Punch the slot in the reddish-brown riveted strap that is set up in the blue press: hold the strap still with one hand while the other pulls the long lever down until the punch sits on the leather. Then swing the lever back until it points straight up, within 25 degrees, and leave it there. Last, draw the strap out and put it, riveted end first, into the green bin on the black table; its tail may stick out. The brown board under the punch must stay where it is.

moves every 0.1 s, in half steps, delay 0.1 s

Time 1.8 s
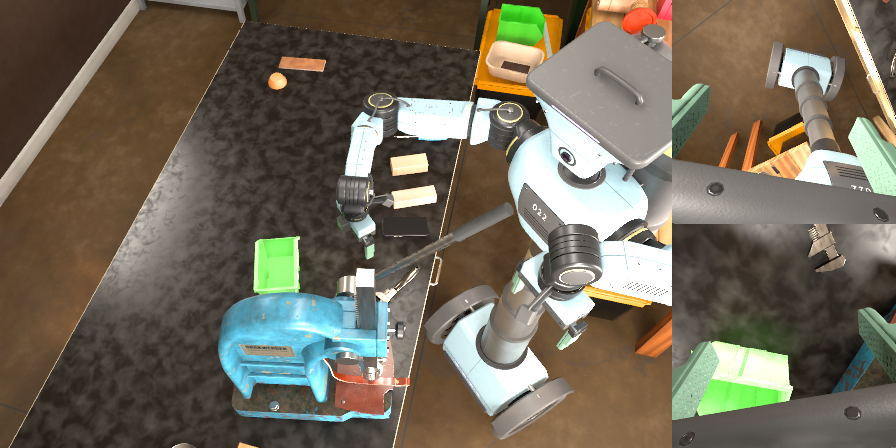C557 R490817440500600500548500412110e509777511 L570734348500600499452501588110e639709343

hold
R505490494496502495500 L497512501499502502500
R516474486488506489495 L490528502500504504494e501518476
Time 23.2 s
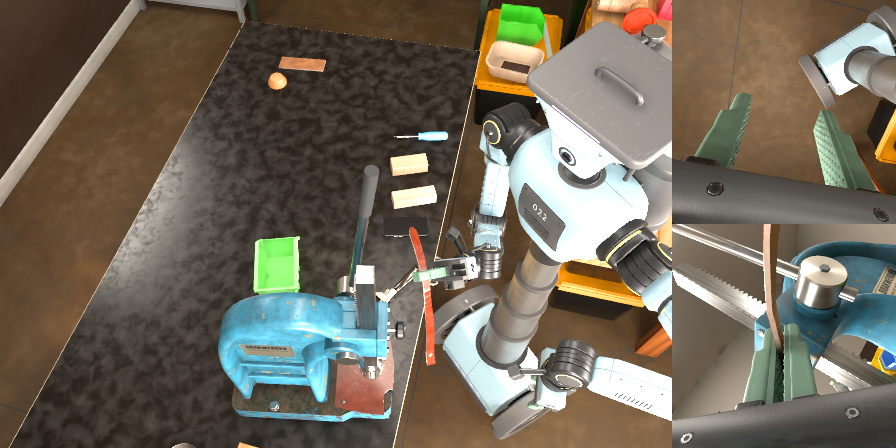C557 R520780394417456466445575538003e584852468 L583815336490599503529500596051e659761310

R409494559512522495500
R408496556511518492500
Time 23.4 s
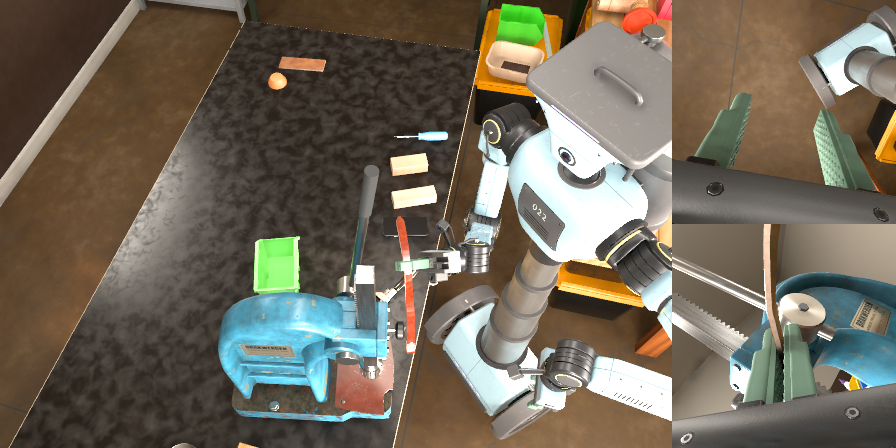C557 R510779401413460472451574547003e580852467 L582815336490599503529500596051e659761310

R406498555512516490500
R405500553512514490500
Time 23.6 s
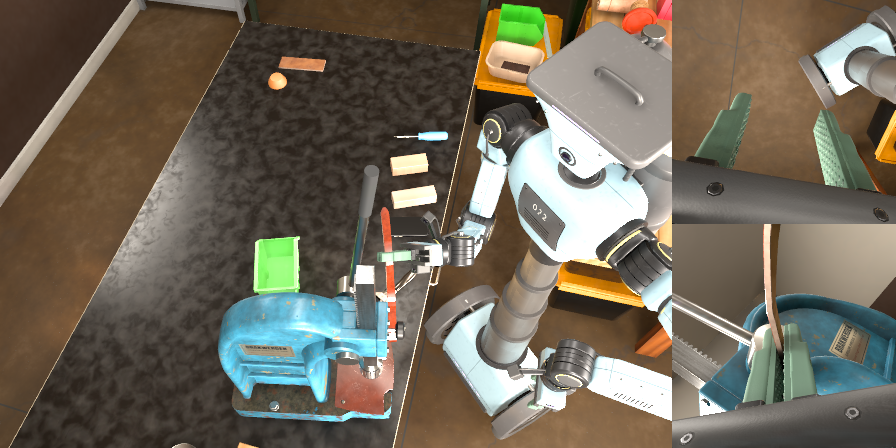C557 R502779405411462476455573551003e575851468 L583815336490599503529500596051e659761310

R405502553512512490500
R405502553512510490500
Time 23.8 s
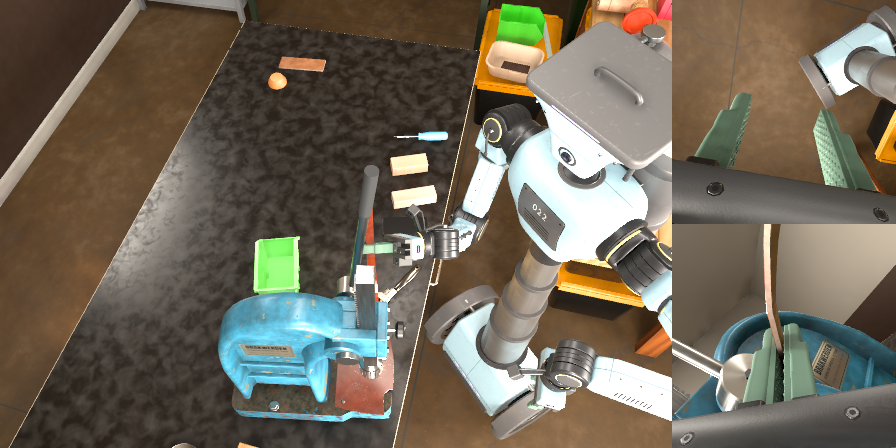C557 R489779412408468479462572558003e570850468 L582815336490599503529500596051e659761310

R408502552512508490500
R406504551513508489500
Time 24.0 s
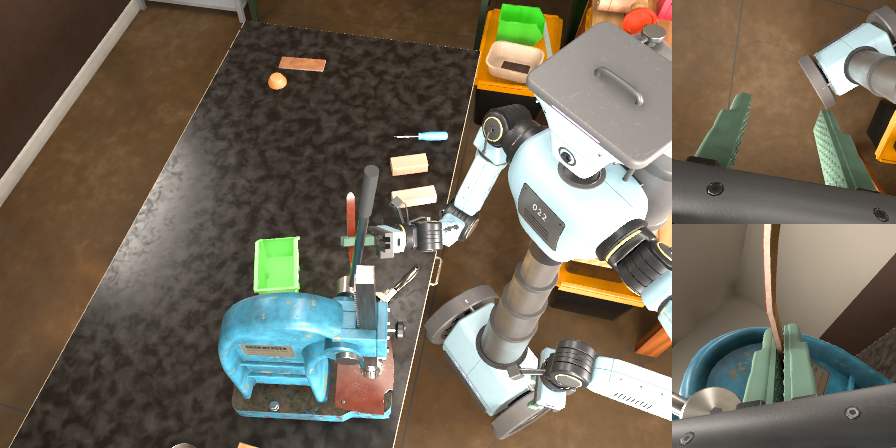C557 R479779418406472481466570562003e563849470 L582815336490599503529500596051e659761310

R406504551513508489500
R407502549512508490500
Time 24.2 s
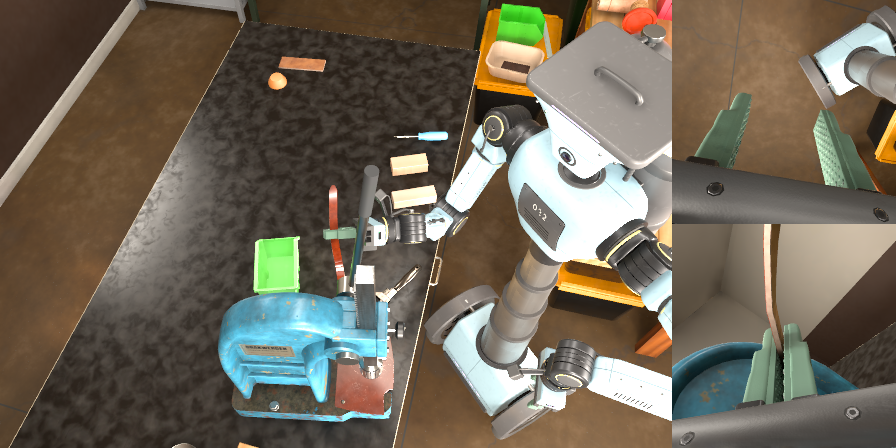C557 R469779424404476483471569567003e555847473 L582815336490599503529500596051e659761310

R406502551512508490500
R408504552513508489500
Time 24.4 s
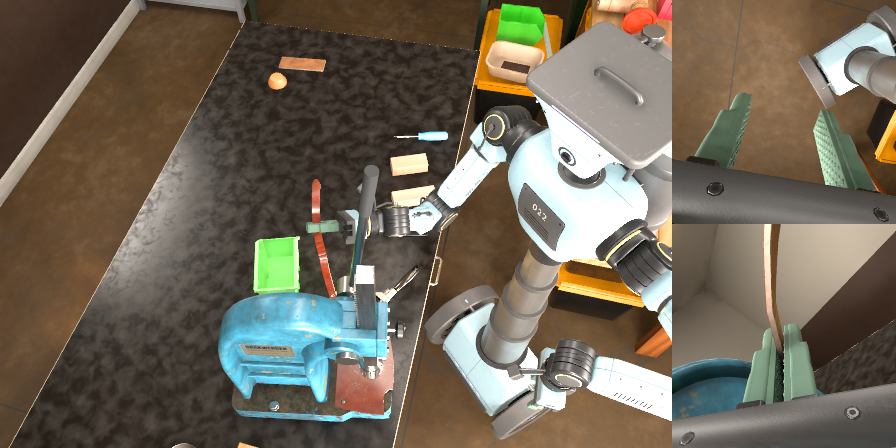C557 R458779429403480485476566571003e548844476 L582815336490599503529500596051e659761310

R405504553513508489500
R405502553513508489500
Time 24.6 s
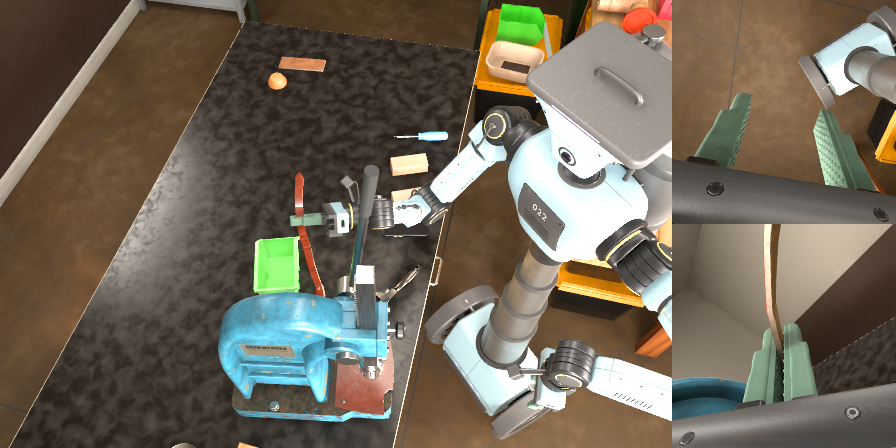C557 R448780434402485487481564575003e541840480 L582815336490599503529500596051e659761310

R408502552513508489500
R409504550512506490500
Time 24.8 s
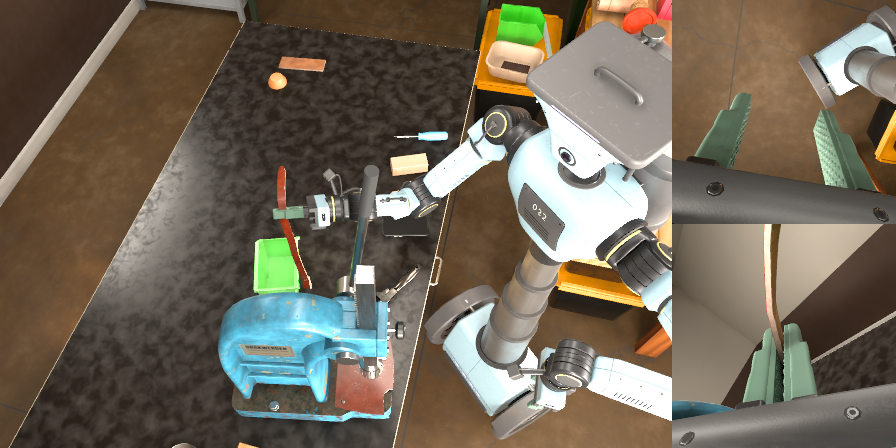C557 R438780440401490489486561578003e535836483 L582815336490599503529500596051e659761310

R409504550512506490500
R414502548512508490500
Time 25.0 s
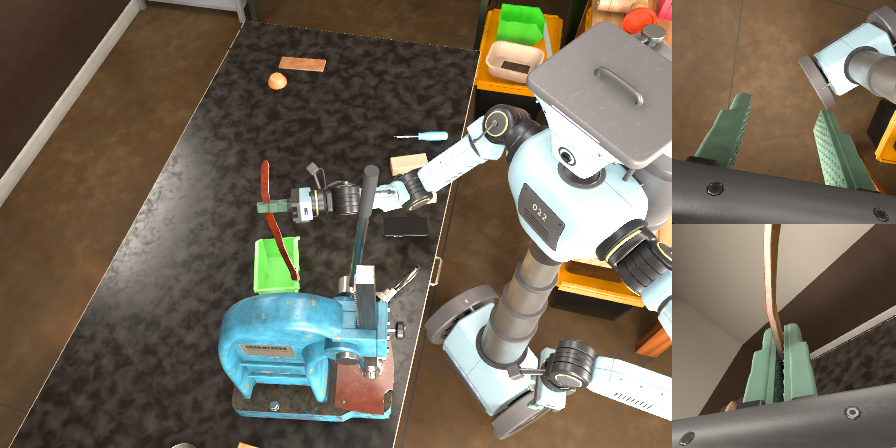C557 R427780445401494491490558581003e529831486 L583815336490599503529500596051e659761310

R431502539509506491500
R450502528507504495500
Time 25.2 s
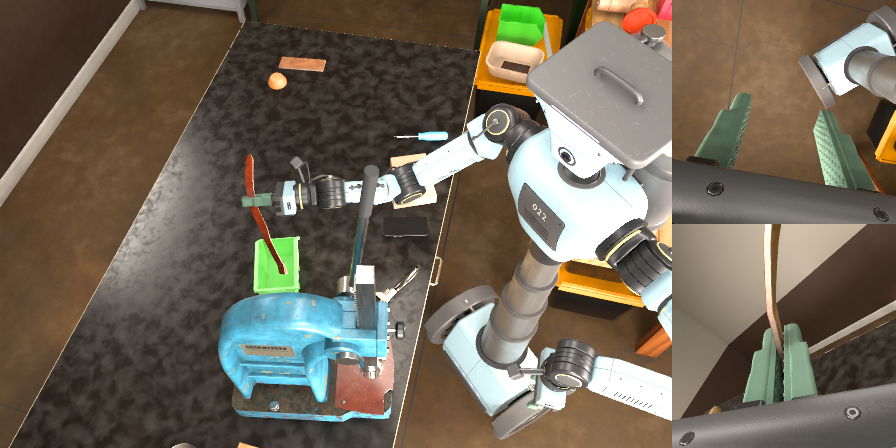C557 R418780451400498494494555584003e525826488 L582815337490599503529500596051e659761310

R476502512504502497500
R494500504
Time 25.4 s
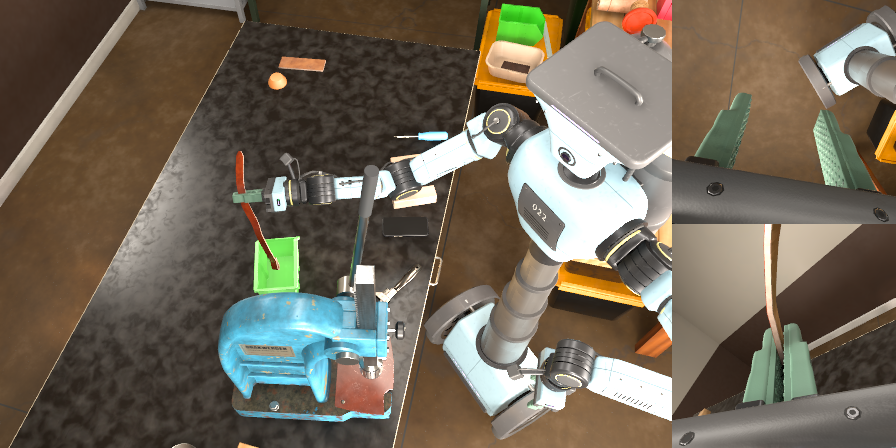C557 R414781453400500496496553585003e522822489 L582815336490599503529500596051e659761310

hold
hold
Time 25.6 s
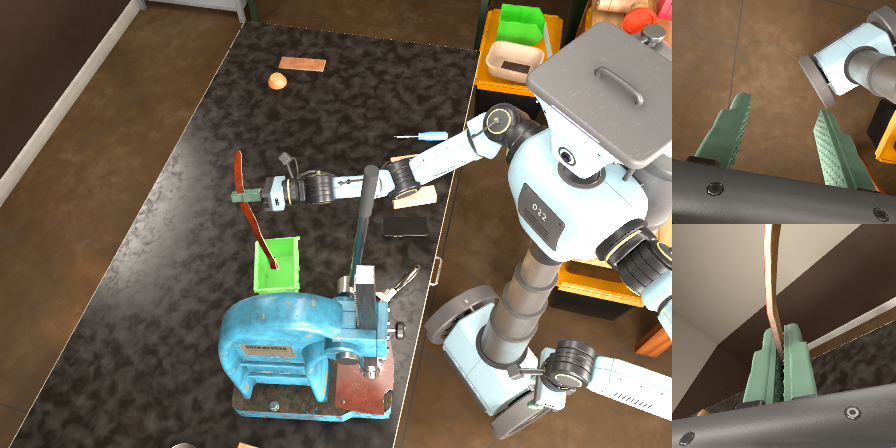C557 R413781453400500495496553585003e521821489 L582815337490599503529500596051e659761310

hold
R500528500e512516495
R499556502
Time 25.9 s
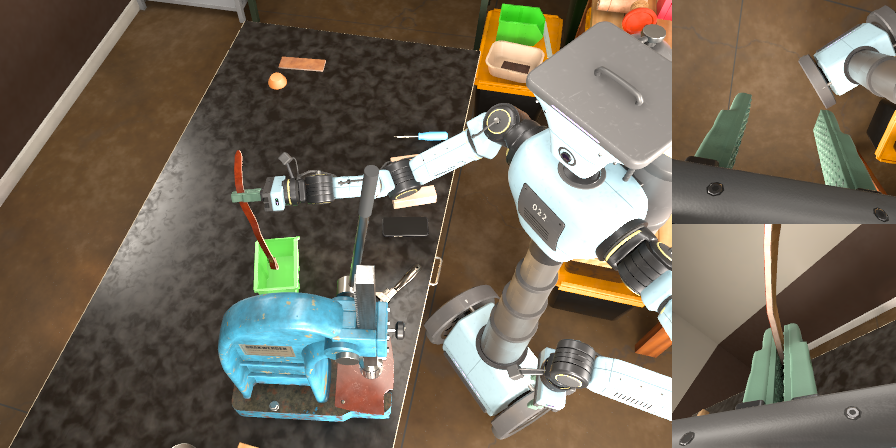C557 R413781453400500495496553585003e521822489 L582815336490599503529500596051e659761310

R497570501
R496576503
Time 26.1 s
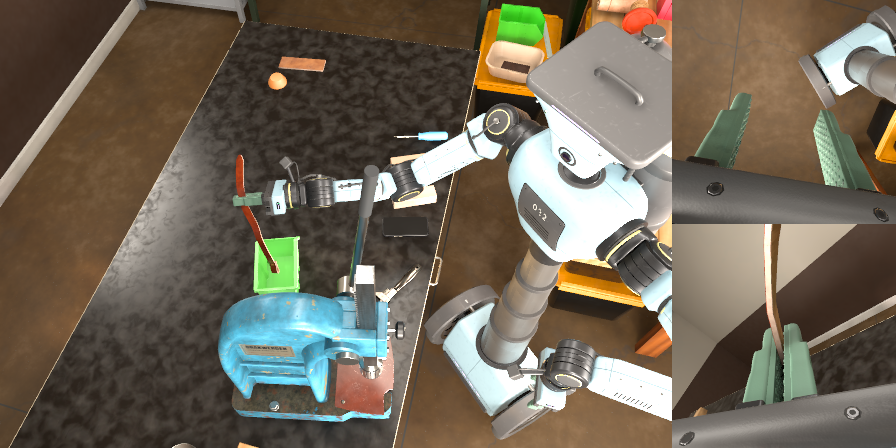C557 R413785453400500495496553585003e524825489 L583815336490599503529500596051e659761310

R498580504
R499578506
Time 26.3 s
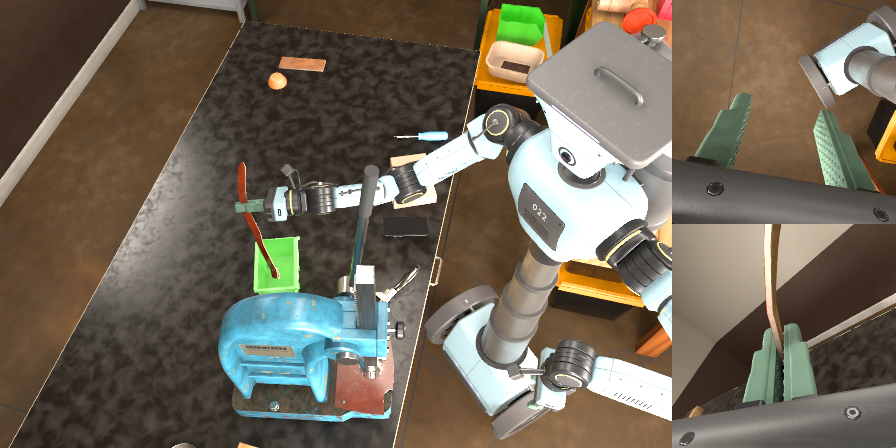C557 R413795454400500495496553585003e526828490 L582815336490599503529500596051e659761310

R500576509496500498500
R502572514494500499500
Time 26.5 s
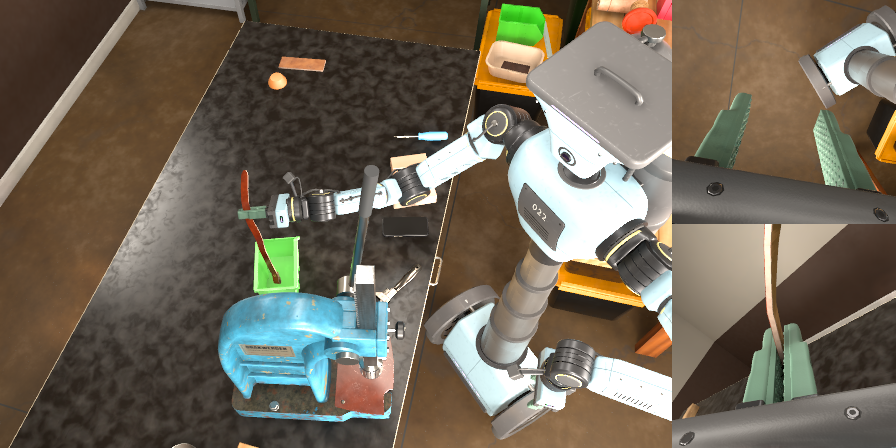C557 R413803454400500495496553585003e529831490 L582815336490599503529500596051e659761310

R504566522489500499500e530528498
R506562528485500499500
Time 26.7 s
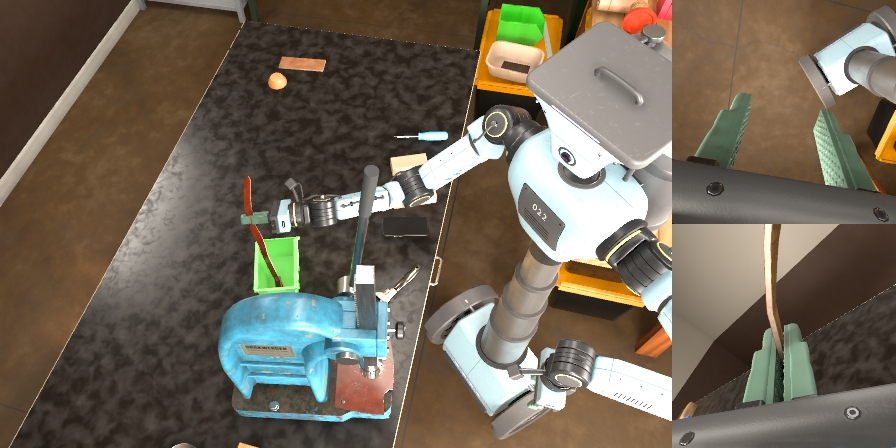C557 R413811456400500495496555583003e531833490 L582815336490599503529500596051e659761310

R508556533482500500500
R510550537482500500500
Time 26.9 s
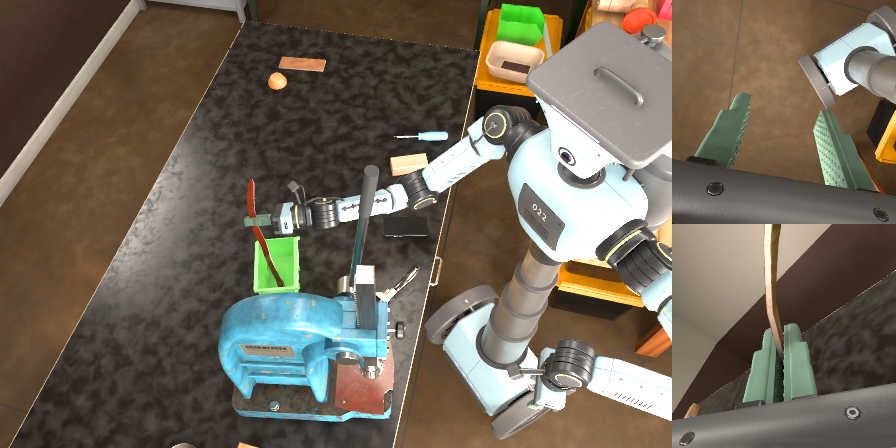C557 R413818459400500495496560580003e535837490 L582815336490599503529500596051e659761310

R510548541480500499500
R508546540479502498500
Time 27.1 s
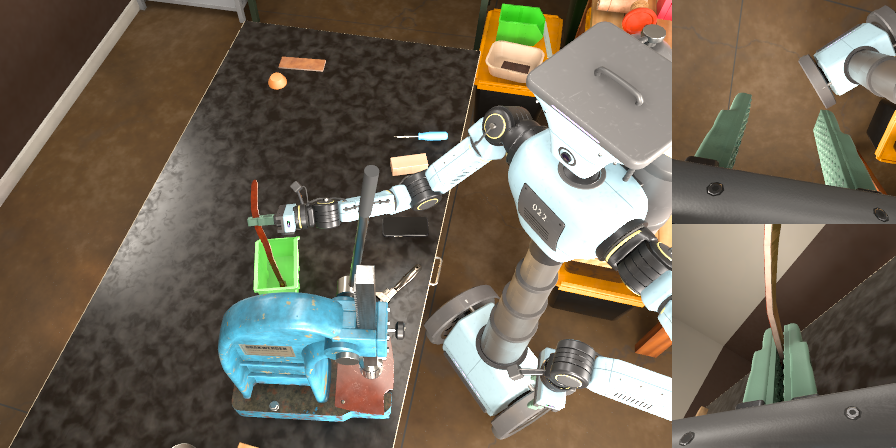C557 R414824463400500495496565576003e538839491 L582815336490599503529500596051e659761310

R509546539479502498500
R509544539479500501500
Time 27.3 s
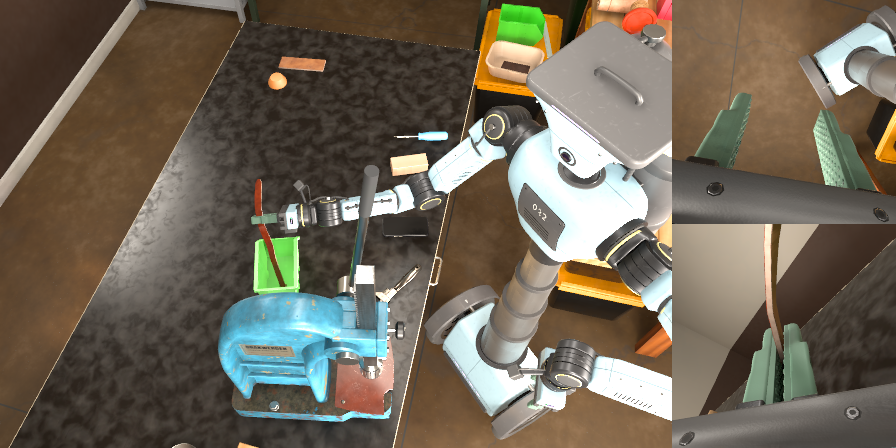C557 R415829467400501495497571570003e540841492 L583815337490599503529500596051e659761310

R509544539479500501500
R511546539479500498500
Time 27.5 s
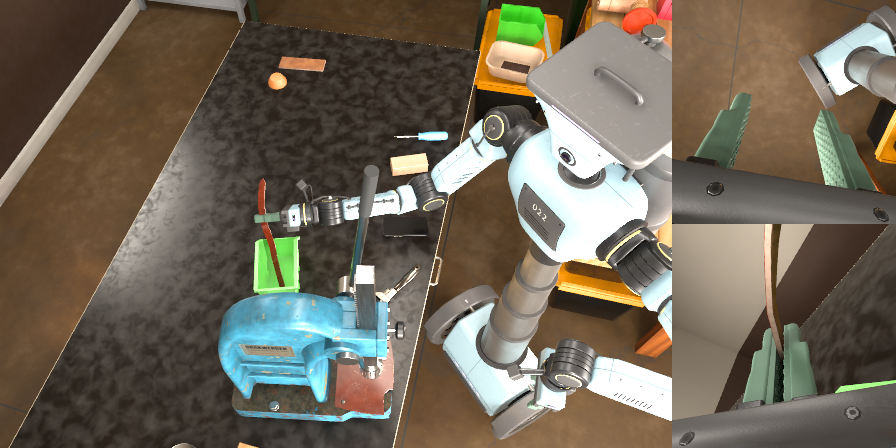C557 R416833471400500495497576565003e543843493 L582815336490599503529500596051e659761310

R511544539479500498500
R508544540479500501500
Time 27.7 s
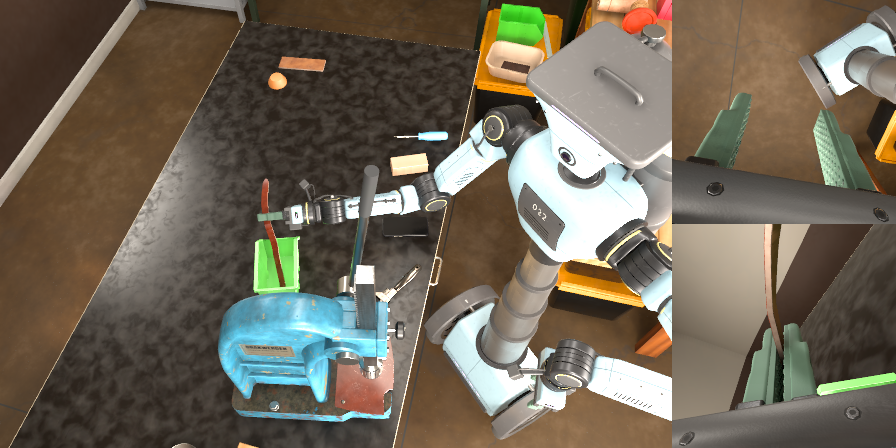C557 R417837475400500495497580560003e545844494 L582815337490599503529500596051e659761310

R509546539479500501500
R510544537480502499500
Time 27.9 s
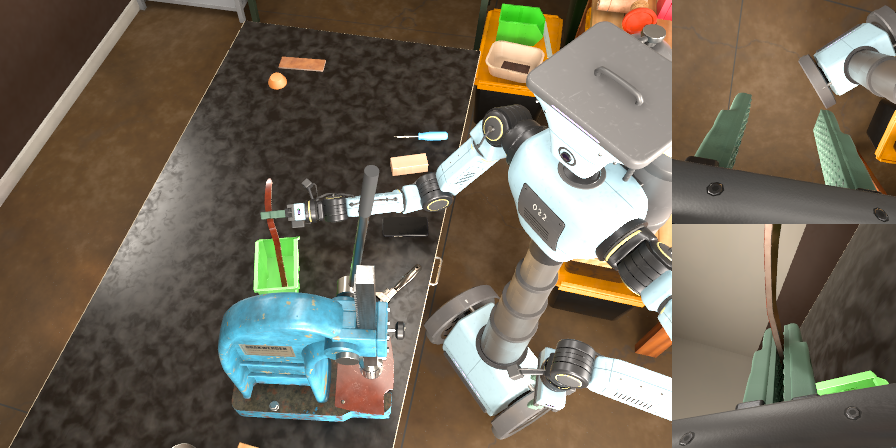C557 R418843480400500495497586551003e547845494 L583815337490599503529500596051e659761310

R509540534481502497500
R507534530483500498500
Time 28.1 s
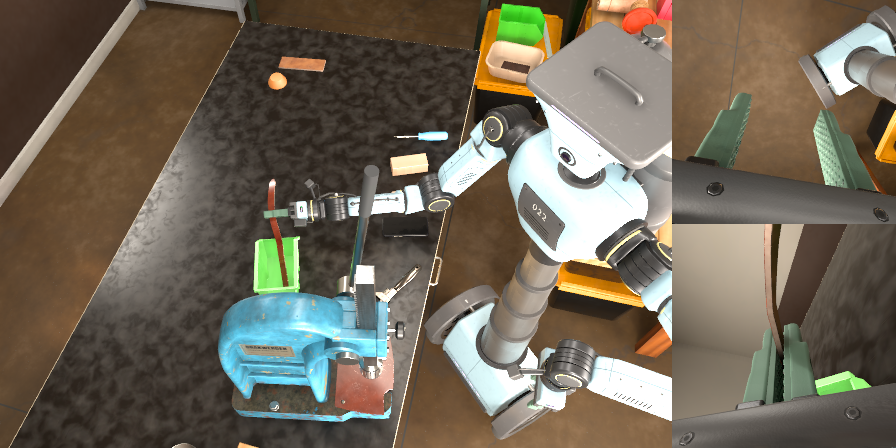C557 R419848484400500495498589545003e549846494 L582815336490599503529500596051e659761310

R503520520
hold
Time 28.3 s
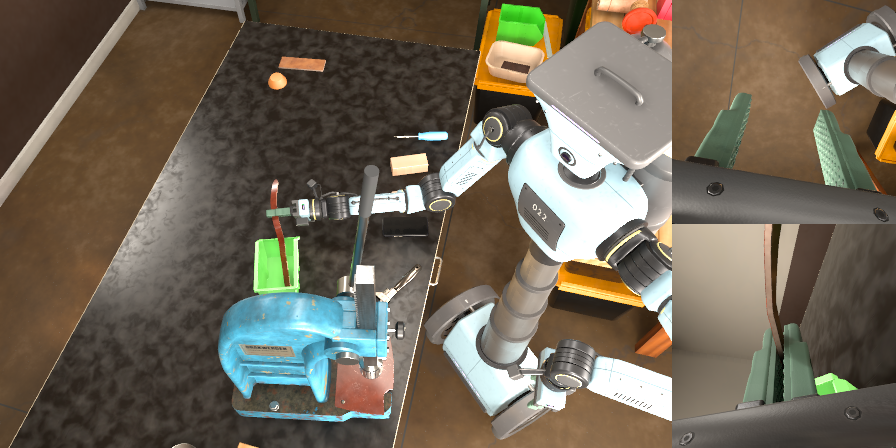C557 R420852488400500495499592539003e550847495 L583815336490599503529500596051e659761310

hold
hold
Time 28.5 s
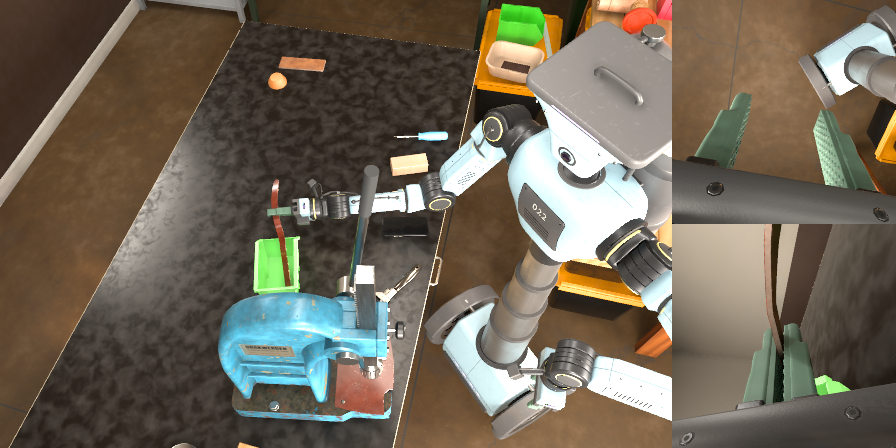C557 R420853489400500495498593538003e550847495 L582815337490599503529500596051e659761310

hold
hold
R500498500
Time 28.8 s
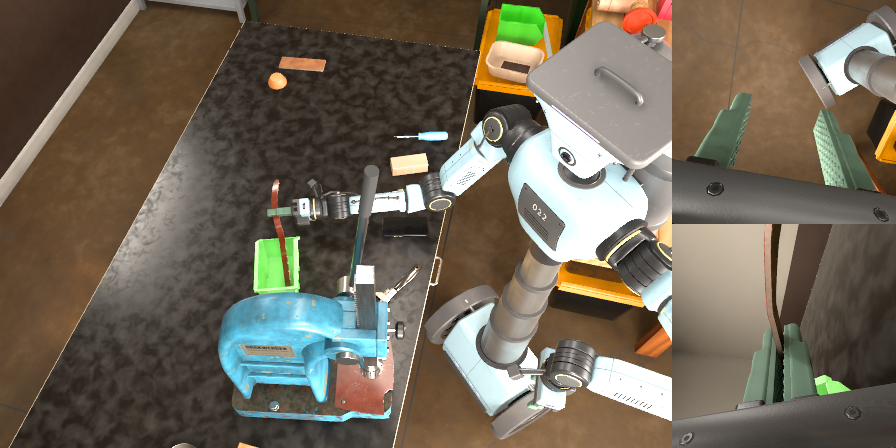C557 R420853489400500495499592538003e550847495 L582815337490599503529500596051e659761310

hold
R500498500
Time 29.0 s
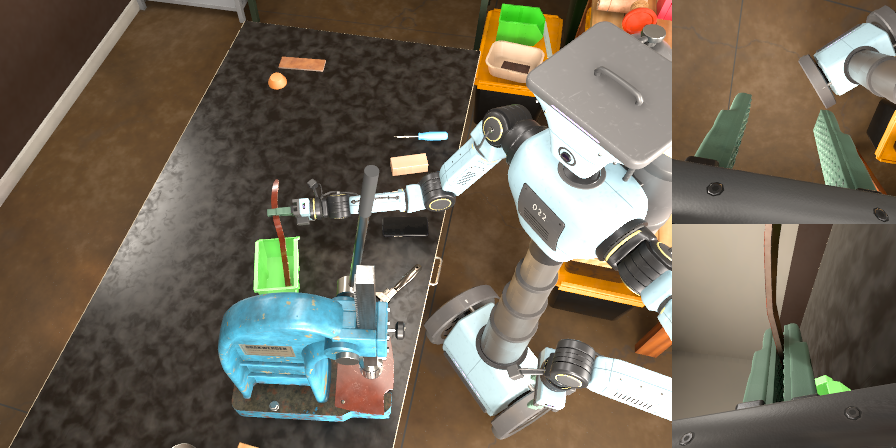C557 R420853489400500495499592538003e550847495 L582815336490599503529500596051e659761310

hold
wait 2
R500500500500500500540
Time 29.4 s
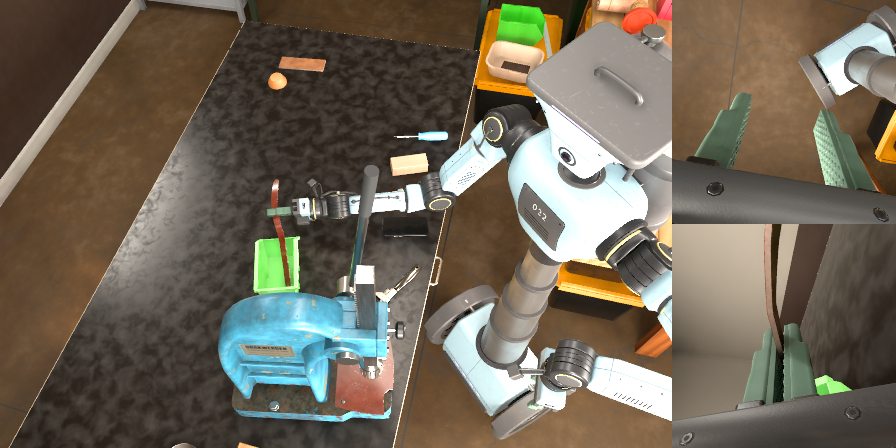C557 R420853489400500495499592538003e550847496 L582815336490599503529500596051e659761310

R500500500500500500540
R500500500500500500540
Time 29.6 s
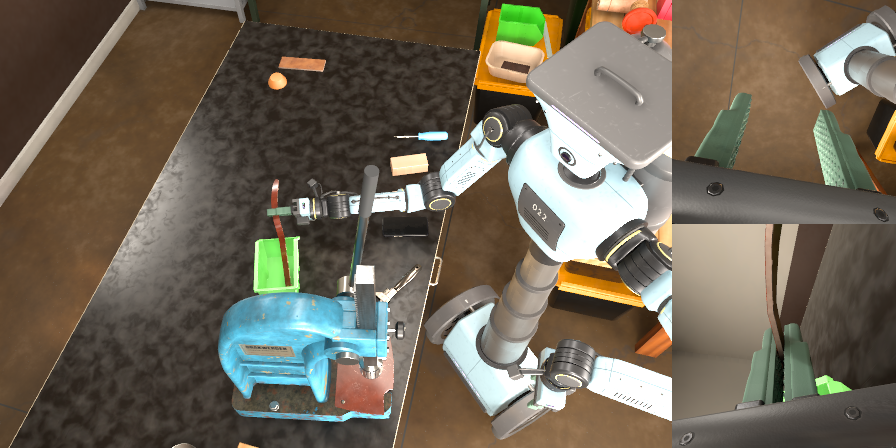C557 R420853489400500495499592538011e550847496 L582815336490599503529500596051e659761310

R500500500500500500540
R500500500500500500536
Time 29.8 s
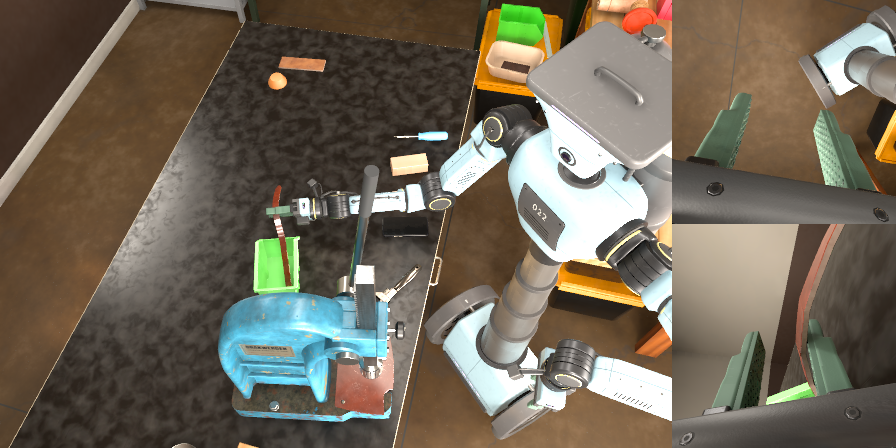C557 R420853489400500495499592538033e550847496 L582815336490599503529500596051e659761310

hold
hold
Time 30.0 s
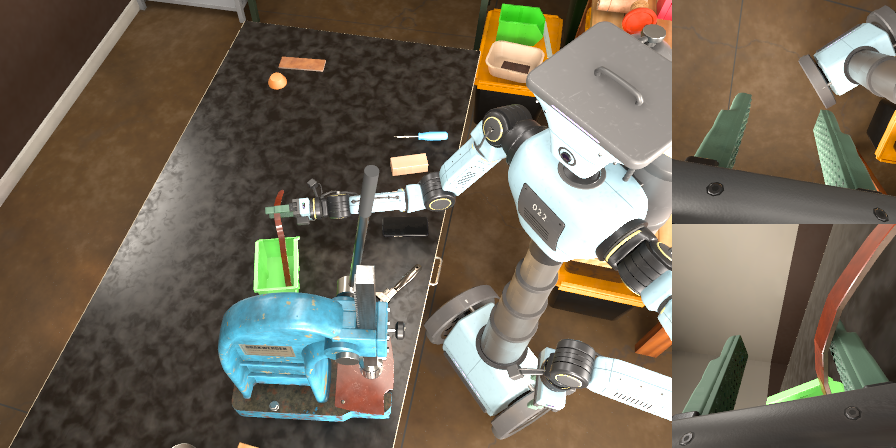C557 R420853489400500495499592538068e550847496 L582815336490599503529500596051e659761310

hold
R513502500
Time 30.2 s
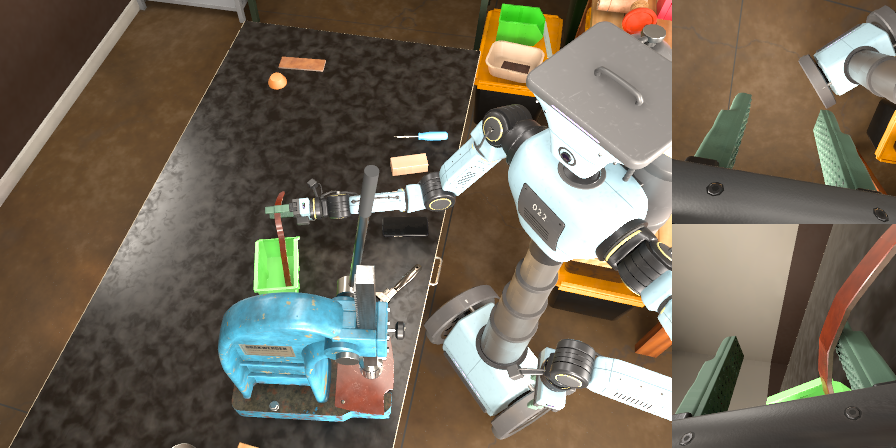C557 R420853489400500495499592538069e550847496 L582815336490599503529500596051e659761310

R536504500
R554508501
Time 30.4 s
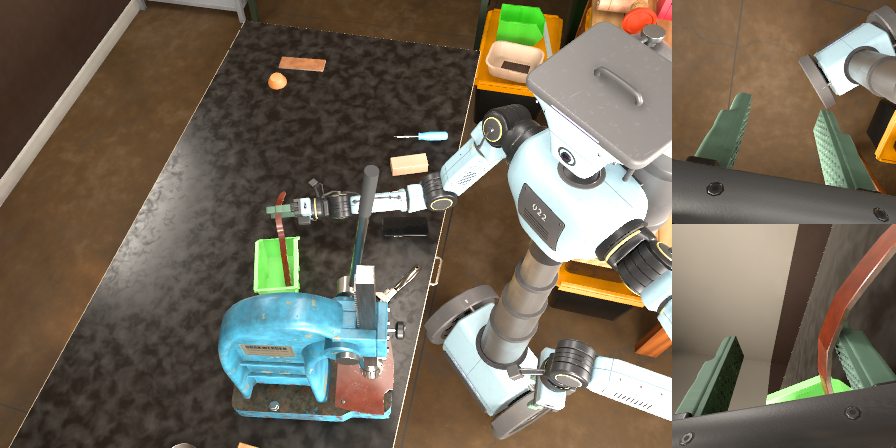C557 R422853489400500495499592538069e551847496 L582815336490599503529500596051e659761310

R562506503
R563492503
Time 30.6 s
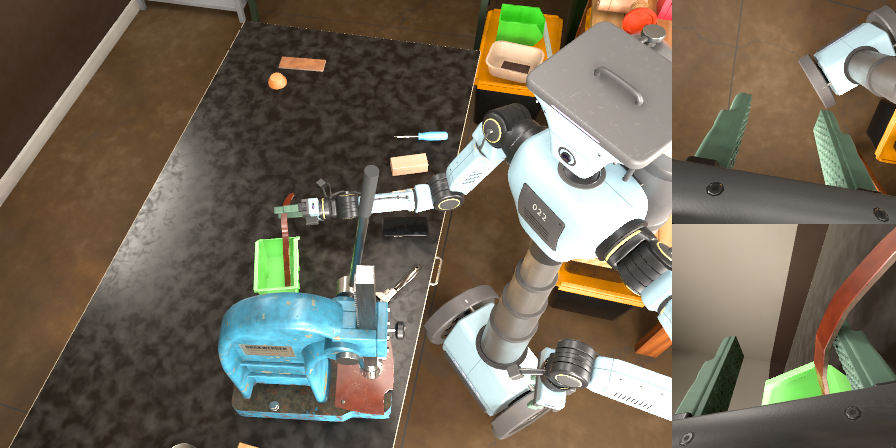C557 R429854489400501495499592538069e557850497 L583815336490599503529500596051e659761310

R563468503
R556444504
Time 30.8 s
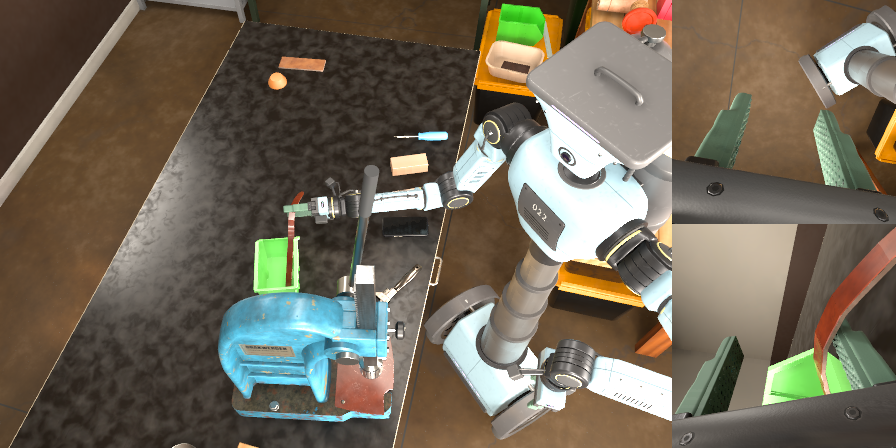C557 R436852489400501495499592538069e564852500 L582815336490599503529500596051e659761310

R550428503499500502500e538502544
R539430502e524498537
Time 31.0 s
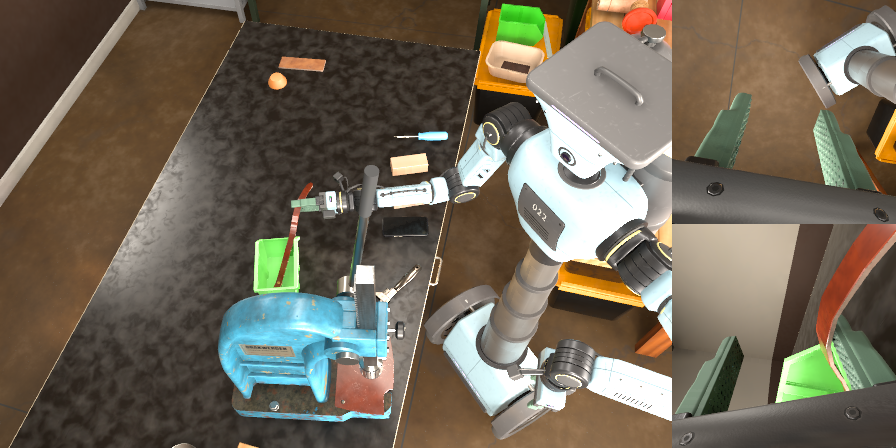C557 R442845490400501495499592538069e569853506 L583815337490599503529500596051e659761310

R530446499e514496530
R518468500e508498520
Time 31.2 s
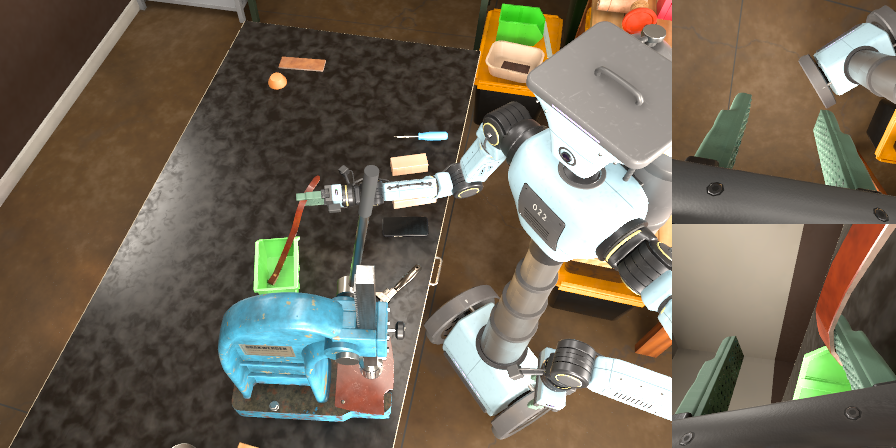C557 R446838490400500495498593538069e572853510 L583815336490599503529500596051e659761310

R506486501e503500508
hold
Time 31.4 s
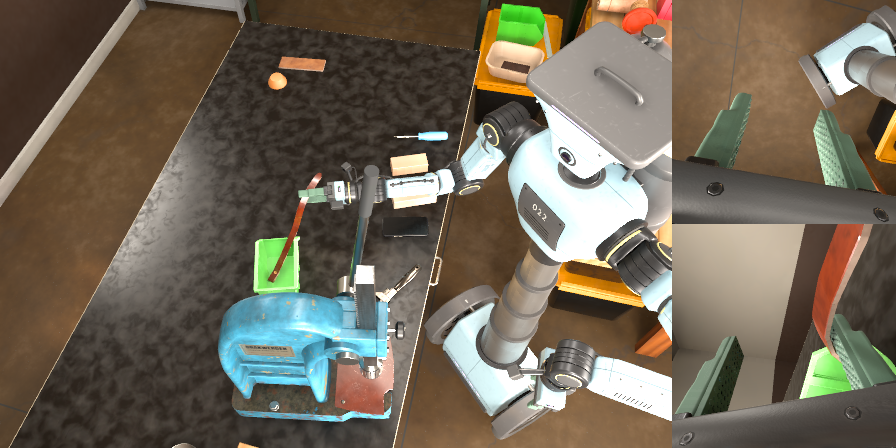C557 R448836490400500495498593538069e573853512 L582815336490599503529500596051e659761310

hold
R500500500
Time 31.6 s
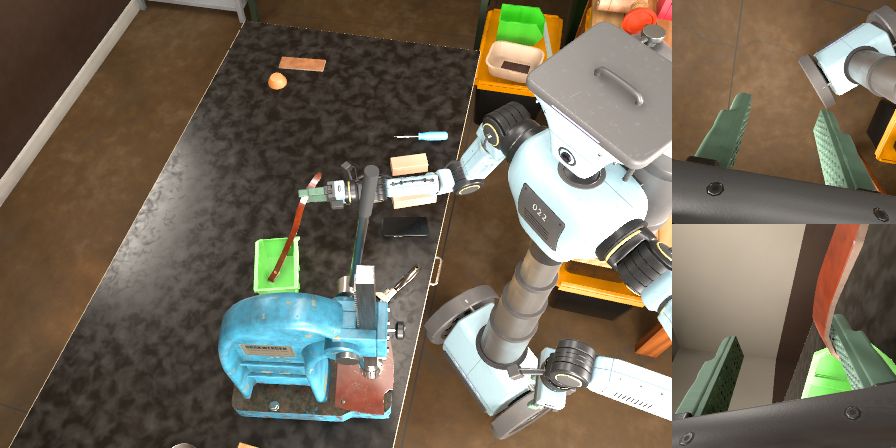C557 R448835490400500495498593538069e573853512 L582815337490599503529500596051e659761310

hold
R501506503500500500478
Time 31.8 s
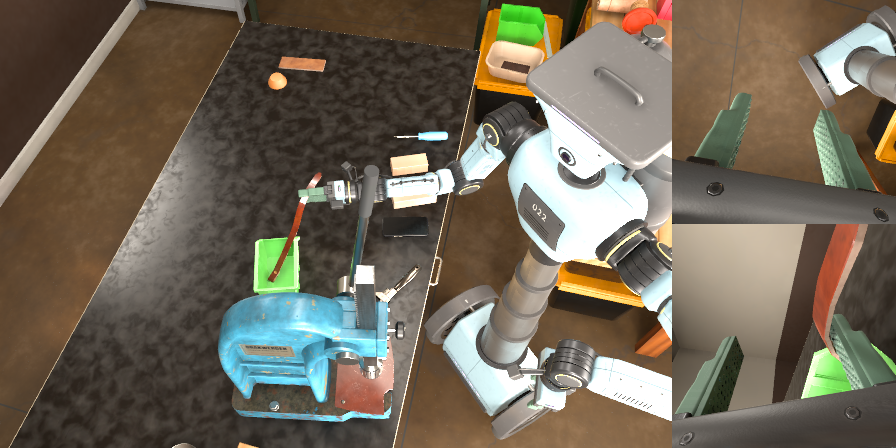C557 R448835490400500495498593538069e573853512 L582815336490599503529500596051e659761310

R499514506
R500520509500500500460
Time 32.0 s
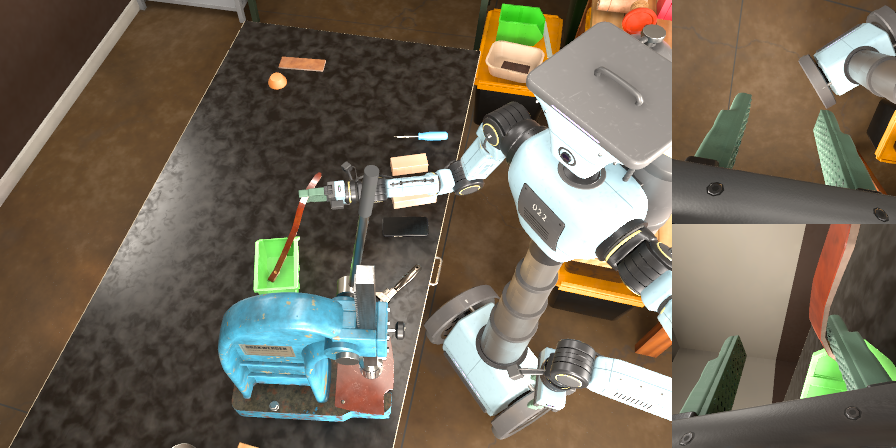C557 R448836490400500495498593538064e573853512 L582815336490599503529500596051e659761310

R500522509
R500524509500500500465
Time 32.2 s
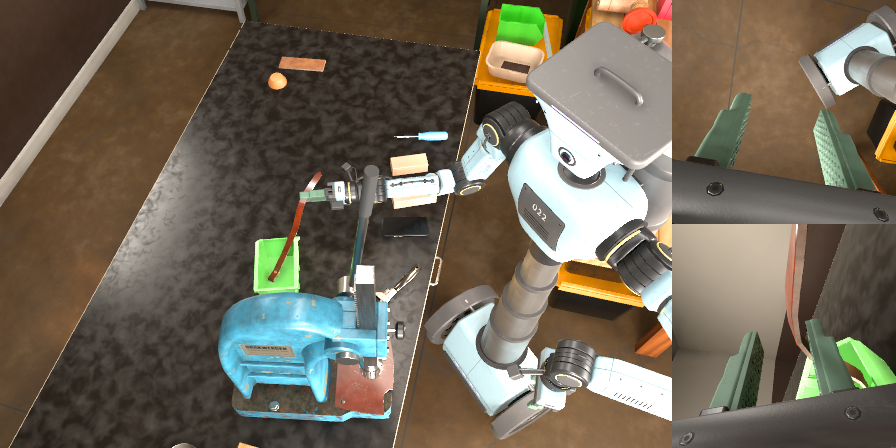C557 R448838491400500495498593538028e574853512 L582815336490599503529500596051e659761310

R500522509
R501516507
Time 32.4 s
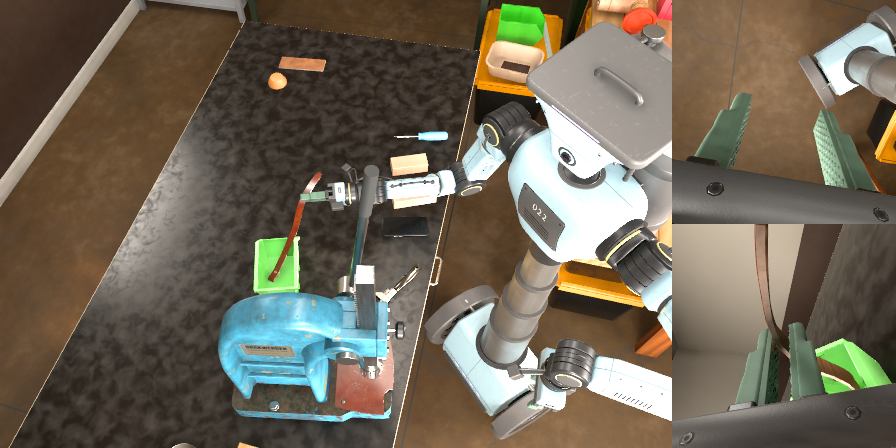C557 R448841492400500495498593538005e574853512 L582815336490599503529500596051e659761310

R501508503
hold
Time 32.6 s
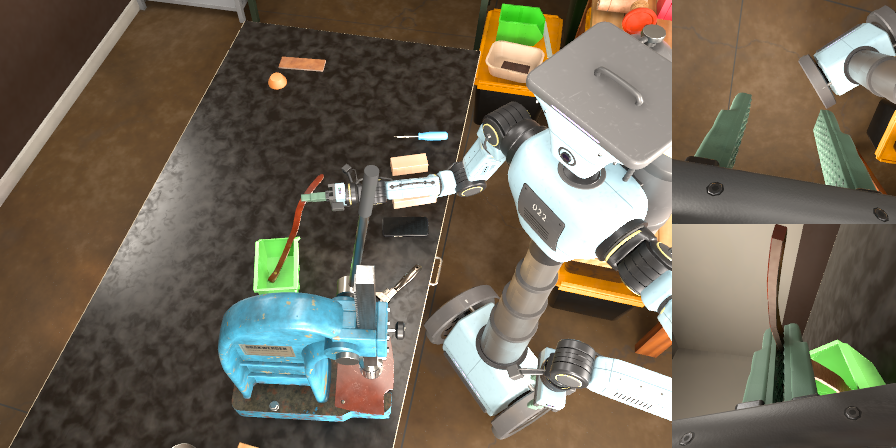C557 R448842493400500495498593538004e575853511 L582815337490599503529500596051e659761310

hold
hold
R494510499496498494500
